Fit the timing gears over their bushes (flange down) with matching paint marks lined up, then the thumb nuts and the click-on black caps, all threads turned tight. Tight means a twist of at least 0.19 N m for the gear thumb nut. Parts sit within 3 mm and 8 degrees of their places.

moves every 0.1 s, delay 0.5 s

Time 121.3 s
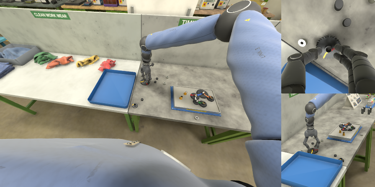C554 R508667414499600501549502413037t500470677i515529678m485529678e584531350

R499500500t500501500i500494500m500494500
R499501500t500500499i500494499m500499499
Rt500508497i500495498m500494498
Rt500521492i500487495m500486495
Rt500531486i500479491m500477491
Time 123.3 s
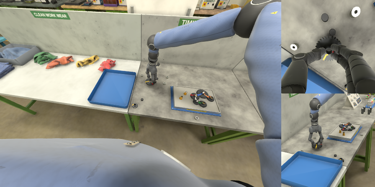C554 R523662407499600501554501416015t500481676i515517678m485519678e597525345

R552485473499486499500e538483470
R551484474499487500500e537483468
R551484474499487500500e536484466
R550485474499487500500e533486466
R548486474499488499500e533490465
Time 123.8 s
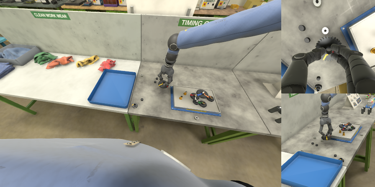C554 R552655393499600501574501433015t500481676i515517678m485519678e622513331

R542490478499491499500e535505468
R534495482499495500500e532515473
R522502488e523519483
R510506493500500499500e516524492
R502504498
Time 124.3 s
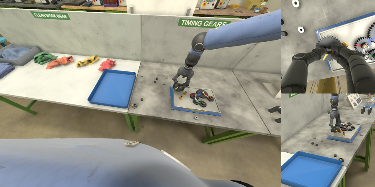C554 R581648379499600501589501454015t500481676i515517678m485519678e643504312

R499501499
R498498500
hold
Rt500530485i500476489
hold
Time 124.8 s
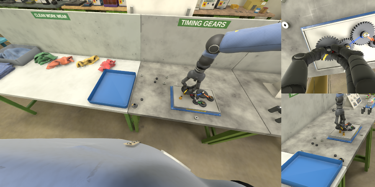C554 R595649372499600500591501460015t500481676i515517678m485519678e658510299

hold
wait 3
R498496499
hold
R498497500
hold
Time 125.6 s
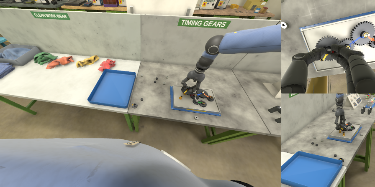C554 R595650372500600500591500460015t500481676i515517678m485519678e658511300

hold
R498500499500499500500
R498503500500498500500
R499505500
R499506499
R499506499
R498505500
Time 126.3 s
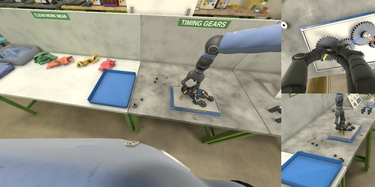C554 R595650372500600500592501460015t500481676i515517678m485519678e658511300

R498504500
R499504499
R499504499
R499503499
R499503499
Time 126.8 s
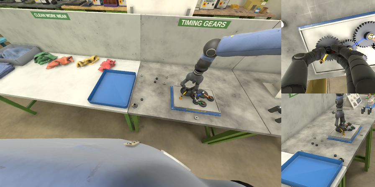C554 R595654372499600500592501461015t500481676i515517678m485519678e658514301

R499503500
R499503500
R499501499
R499499499
hold
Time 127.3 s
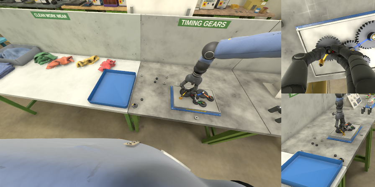C554 R594658372499600500592501461015t500481676i515517678m485519678e658517302

hold
R499499499t500515494i500488495m500486495
Rt500499500i500499500m500499500
R499498499t500499500i500501500m500501500
Rt500498500i500503500m500503500
Rt500498500i500504500m500504500
Rt500493500i500509500m500508500
Rt500492500i500510500
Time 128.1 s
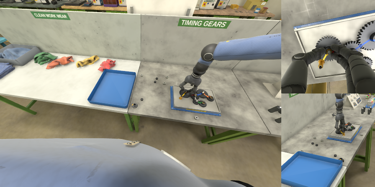C554 R595660372499600500592501461017t500479677i515518678m485520678e658519303

Rt500495500i500506500
hold
hold
R498494500
R497485499
R489475497500498500500m500499500
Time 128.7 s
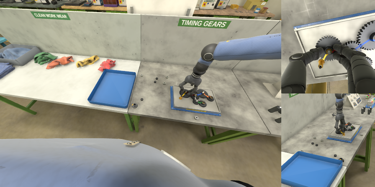C554 R595660372499600500592501461033t500472677i515527678m485527679e658518303

R475468494500496500500e492481502
R460474490500491500500e484482511
R448488488500484500500e478490520
R441500486499479500500e474498527
R439503485499477500500e470500530
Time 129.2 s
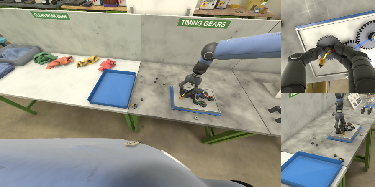C554 R594658372500600500592501461036t500470677i515529678m485529679e658517302

R440503485500476500500e469500529
R440503485500476501500e465500529
R440503485500476501500e463501529
R441503485500476501500e461502528
R440504485500476501500e458503528
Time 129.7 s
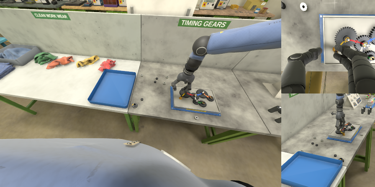C554 R572649367500600500599500483036t500470677i515529678m485528678e648509310

R441504486500476500500e455503527
R441503485500476500500e451504526
R441503485500476501500e451503523
R440503485500476501500
R440504485500477501500
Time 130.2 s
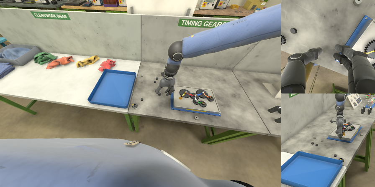C554 R539651358499600500596500530036t500470677i515529678m485528678e627508327

R444509486500480500500
R451516488500486500500
R464521491500492501500
R482520495
R494515498501499501500
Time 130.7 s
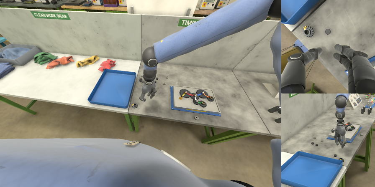C554 R507654350499600500572500569036t500470677i515529678m485528678e598509341

R499508499
R500503499
hold
hold
hold
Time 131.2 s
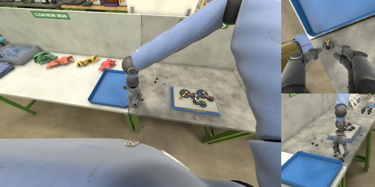C554 R486663344499600500554501584036t500470677i515529678m485528678e576517349

hold
hold
R500500499
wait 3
R500503500
R500507500e498504501
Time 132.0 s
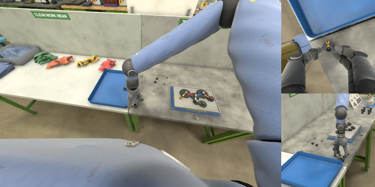C554 R485665344499600501554500584036t500470677i515529678m485528678e576519349

R499508499
R499506499t500505500i500495500m500495500
R499504499m500494500
R499502499t500505500i500494500m500494500
R499501499t500505500i500494500m500494500
Rt500505500i500494500m500494500
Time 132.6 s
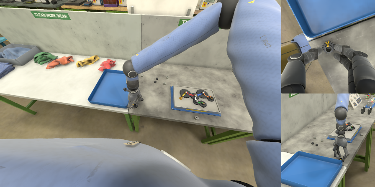C554 R485667344499600500554500584036t500470677i515529678m485528678e575520350

R500501500t500505500i500494500m500494500
Rt500501499i500498499m500498499
R499502499t500513494i500491496m500491496
Rt500524489i500482493m500483493
Rt500531484i500476490m500478490
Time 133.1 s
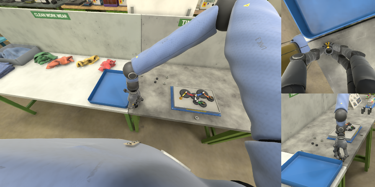C554 R485670344499600501554500584023t500476677i515522678m485522678e575521350

Rt500530485
hold
R500499499
R501498499
R505496500
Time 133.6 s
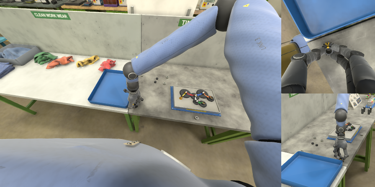C554 R485670345499600501554500584017t500479676i515519677m485517677e575522350

R512494502500502500500
R524492503500507500500
R534491504500513500500
R542488506500523500500
R546487507500531499500
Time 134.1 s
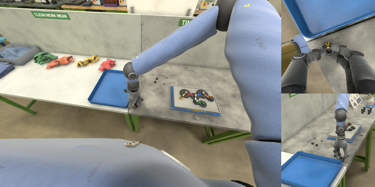C554 R486670344499600501554500584015t500480676i515519677m485517677e575521350

R548486507500535499500
R547487506500536500500e551495479
R547487507500536500500
R548486507500535499500
R548486507500535499500
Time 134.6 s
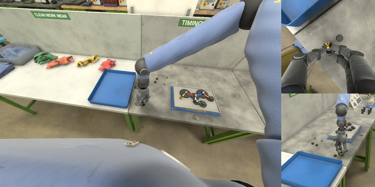C554 R503665347499600501575500566015t500480676i515519677m485517677e591519346

R547487507500536499500
R547487507500536499500e540496472
R546487507500535499500e538495471
R546487507500535499500e538497470
R547486507500535499500e536499469
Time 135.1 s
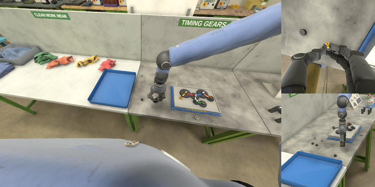C554 R530658352499600501600501504015t500480676i515519677m485517677e619516334

R548486507500534499500e534498468
R547487507500532499500e531500469
R542491506500523499500e526501473
R535496506500513500500e520502478
R524502505501506499500
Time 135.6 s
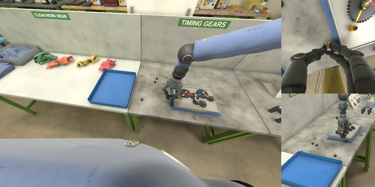C554 R557652356500600501580501440015t500480676i515519677m485517677e642514318

R512506502501502499500
R504505500
R500502500
hold
R498499499
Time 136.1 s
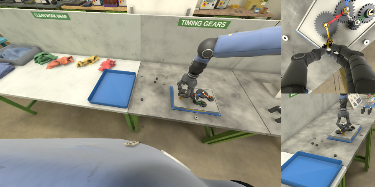C554 R580648360500600501546501411015t500480676i515519677m485517677e657513302

hold
hold
hold
hold
hold
R498498499
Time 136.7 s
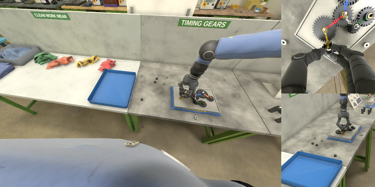C554 R583651361501600501546501411015t500480676i515519677m485517677e659515301

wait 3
R498500500
R498501499499501500500
R498502499
R497503499
R498504499
R499504499
R499504499
R499505500
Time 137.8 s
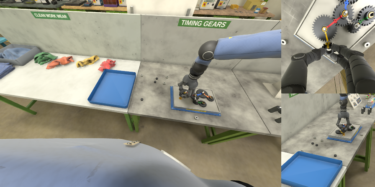C554 R582651361500600501545501411015t500480676i515519677m485517677e659516301

R499506500
R498506499
R498505499
R499504499
R499504499
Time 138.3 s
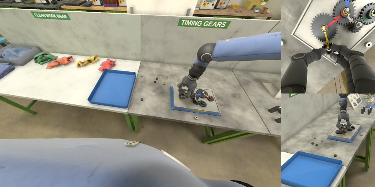C554 R582654360500600500545500411015t500480676i515519677m485517677e658518302

R499505500
R499504500
R499502499
R499500499
hold
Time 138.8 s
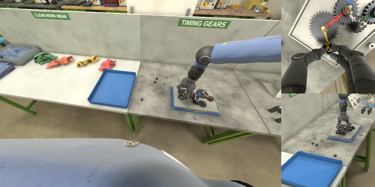C554 R582658360500600500545500411015t500480676i515519677m485517677e658521303

hold
hold
hold
hold
hold
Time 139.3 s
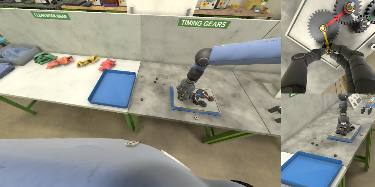C554 R582661360500600501545500411015t500480676i515519677m485517677e658522304

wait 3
R498499500t500515494i500488496m500489496
Rt500501500i500499500m500499500
Rt500499500i500501500m500501500
R499499499t500498500i500502500m500502500
Rt500497500i500503500m500503500
Rt500493500i500507500m500509500
Rt500492500i500508500m500511500
Rt500495500i500508500m500510500
Ri500506500m500505500
Ri500501500m500500501
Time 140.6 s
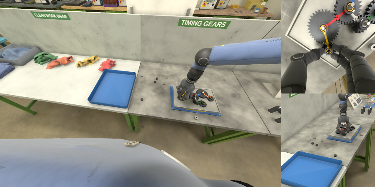C554 R582661360500600501545500411021t500477676i515521678m485519678e658522304

R499493499i500499500
R500484498i500498500m500498500e503491494
R504476489500497500500e508484485
R512473475500490500500e517481472
R520482461500482500500t500501500m500499500e525487462
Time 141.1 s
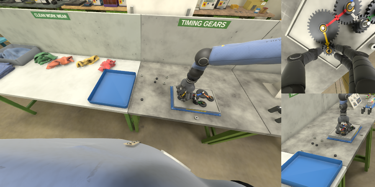C554 R582661360500600501545500411038t500470676i515531678m485531678e658523304

R526497451500475500500t500509498i500494499m500493499e529498457
R528509447499470500500t500502500i500499500m500499500e530506455
R528513447499469500500t500509497i500493498m500493498e530509452
R525517451499471500500t500497501i500500501m500501501e532524451
R521523456499474500500i500501501m500502501e531540453
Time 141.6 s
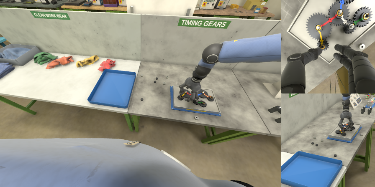C554 R587651353500600501554501416037t500470676i515529678m485529678e662516297

R516526467499481500500e524545463
R508523483500491500500e512535481
R502517495e505522493
R498509499
R498502499
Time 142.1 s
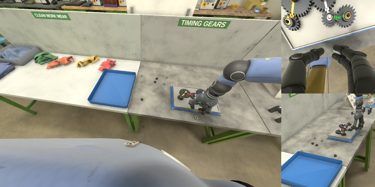C554 R602658326500600501590501457027t500475675i515525677m485524678e678520272

hold
R499499499
hold
hold
R499503500
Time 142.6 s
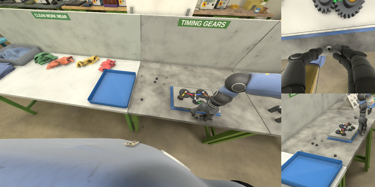C554 R605668319499600501595501468032t500472676i515526678m485526678e685535262

R500507499
R500508499
R499506500t500503500i500496500m500496500
R498504500t500504500m500495500
R499503499t500504500i500495500m500495500
Rt500504500i500495500m500495500
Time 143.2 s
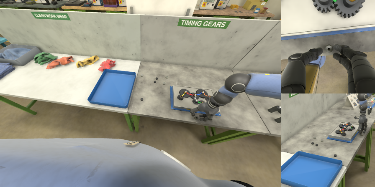C554 R605669319499600501595501468032t500472676i515526678m485526678e685535263

Rt500504500i500496500m500495500
Rt500504500i500495500m500495500
Rt500499500i500501500m500495500
R498500500t500503499i500498499m500497499
Rt500509497i500494498m500494498
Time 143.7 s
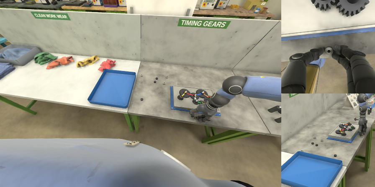C554 R605672319499600501595501468024t500476676i515522678m485522678e685538263

Rt500515494i500490496m500491496
Ri500489496m500490496
Rt500514495i500489496m500489496
R499498499
R499495499
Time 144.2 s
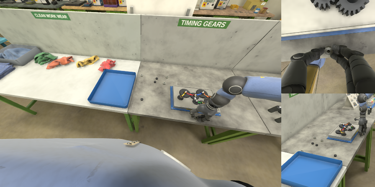C554 R605673319499600501595501468019t500477677i515520678m485518678e685538263

R499486500
R499476501500499499500
R500464508500492499500e499477496
R501456520500484500500e497471498
R505462536499476500500e492475510
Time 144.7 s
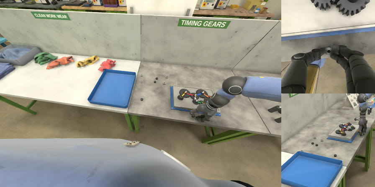C554 R605672319499600501595501468016t500480676i515519678m485517678e685538263

R508474550499469500500e488482521
R509483558500467500500e486486526
R509489559500467500500e485490529
R509492556501471500500e484494530
R507495549501476499500e485496528
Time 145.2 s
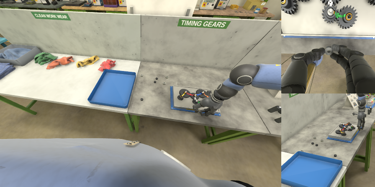C554 R606656325500600502599501485016t500480676i515519678m485517678e684528262

R504502533501486499500e489501521
R502508518501495500500
R501507507
R500503501
R499500499501500499500
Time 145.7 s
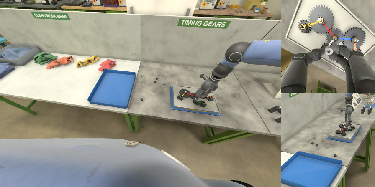C554 R612649356499600500591501542016t500480676i515519678m485517678e676520277

hold
hold
hold
hold
R499502499t500521491i500483494m500483493
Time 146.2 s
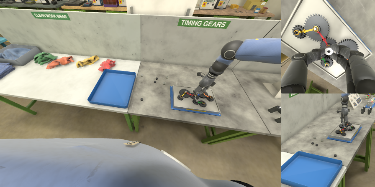C554 R613652364499600501587500550016t500480676i515519678m485517678e672521284

R498506499501499499500t500528486i500477491m500477490
R498507499t500529485i500477490m500476489
R499506499i500477490
R499505499t500528486
R499503499500502500500i500476490
R498500500500514500500
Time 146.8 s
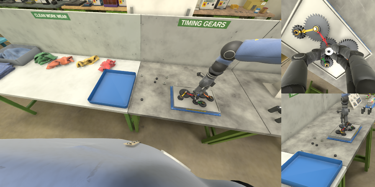C554 R613653363500600501587500550015t500480676i515518677m485517678e672522284

R498500500500527500500
R498500501500538500500e501509501
R498500501500545500500
R499500501500548500500
R499500501500548500500e503512499
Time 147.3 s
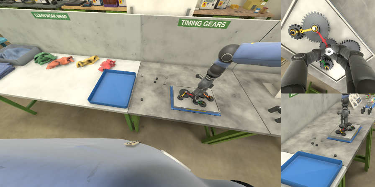C554 R613657363501600502587499550014t500481675i515518677m485517677e672524285

R499500500500549500500
R499500500500549500500
R499500500500548500500e503511498
R500500500500548500500
R500500500501548500500
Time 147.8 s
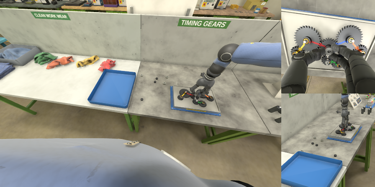C554 R613657364501600501598499481014t500481675i515518677m485517677e673528285

R500500500501549500500e503511497
R500500499500549500500
R500500499500548500500
R500500499500548500500e504510495
R499500499500548500500
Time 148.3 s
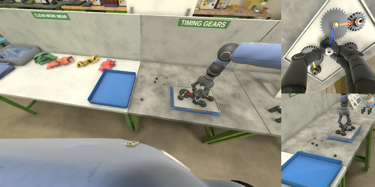C554 R613657364501600500545500410014t500481675i515518677m485517677e674533284

R499500499500548500500
R499500498501548500500e504510494
R499500498501548500500
R499500498500548500500
R499500498500548500500e502508497
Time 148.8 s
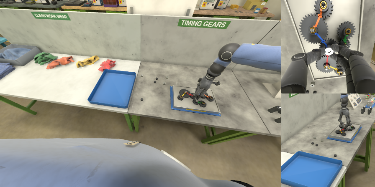C554 R614657365500600500456500410014t500481675i515518677m485517677e676538283

R498500498500548500500
R498500498500547500500
R498499498500547500500
R498499498500547500500
R497500499500546500500
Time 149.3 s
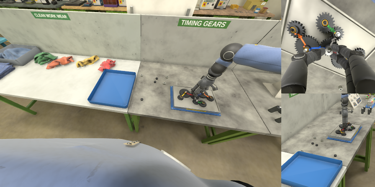C554 R614657364499600501402499481014t500481675i515518677m485517677e677543280

R497499499500545500500
R497499499500546500500
R497499499500545500500
R497499499500544500500
R497499499500544500500
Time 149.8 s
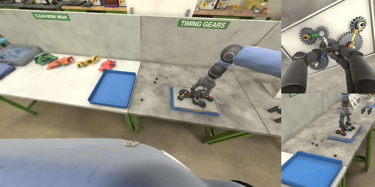C554 R614658364499600502425498566014t500481675i515518677m485517677e678548279

R497499500499540500500
R497499500499535500500
R498499500500522500500
R498499499500508500500
hold
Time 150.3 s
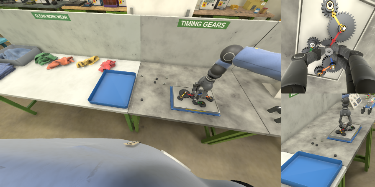C554 R614658363499600502501498600014t500481675i515518677m485517677e679553278

hold
Rt500517493i500486495m500485495
Rt500503499i500497499m500497499e500497500
Rt500499500i500501500m500501500
Rt500498500i500502500m500502500e500495501
